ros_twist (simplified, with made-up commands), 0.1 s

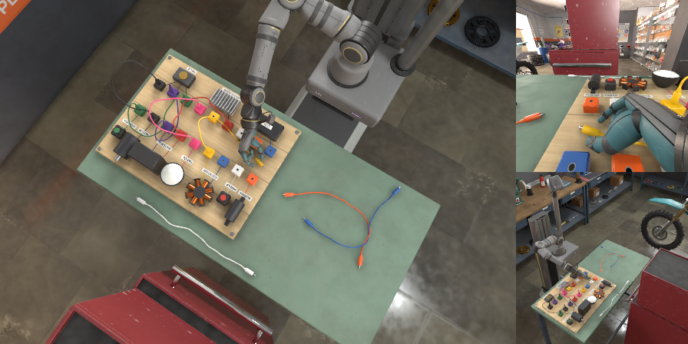R 515 -96 15, 21 68 -70, 96 -29 0, 16, tips 12 19 105, 13 60 105, 5 36 63. Base. Camera 787 75 1159, -20 -12 -97, -53 85 0

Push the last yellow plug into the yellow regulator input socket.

twist: {linear: {x: -0.005, y: 0.004, z: -0.031}, angular: {x: 0.00, y: 0.00, z: 0.00}}
gripper: {position: 0.016}
thumb: {thumb_x: -0.001, thumb_y: 0.011, thumb_z: 0.000}
index: {index_x: -0.005, index_y: -0.009, index_z: 0.000}
middle: {middle_x: 0.000, middle_y: 0.000, middle_z: 0.000}
cmd_vel: {linear: {x: 0.000, y: 0.000}, angular: {z: 0.00}}
